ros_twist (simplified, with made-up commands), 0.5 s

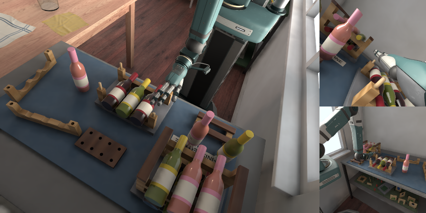R 555 43 893, 43 3 -90, 90 5 43, 30, tips 55 104 74, 27 144 96, 4 153 102. Base. Camera 947 224 1427, -53 -27 -81, -61 78 13

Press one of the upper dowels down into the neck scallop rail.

twist: {linear: {x: -0.007, y: -0.001, z: -0.052}, angular: {x: 0.00, y: -0.06, z: 0.00}}
gripper: {position: 0.030}
thumb: {thumb_x: 0.000, thumb_y: 0.000, thumb_z: 0.000}
index: {index_x: 0.000, index_y: 0.000, index_z: 0.000}
middle: {middle_x: 0.000, middle_y: 0.000, middle_z: 0.000}
cmd_vel: {linear: {x: 0.000, y: 0.000}, angular: {z: 0.000}}
